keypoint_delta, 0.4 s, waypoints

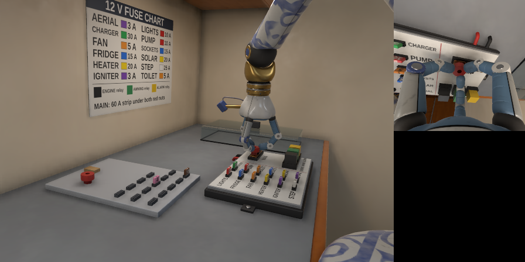R 164 204 747, 4 100 8, 63 -9 77, 20, tips 0 -18 131, 15 9 133, -14 11 132. Base. Camera 254, 1 21 98, 100 -5 0

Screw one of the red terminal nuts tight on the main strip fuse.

R499501499501498532500503469t500512494i479491484m516486485 B500500500
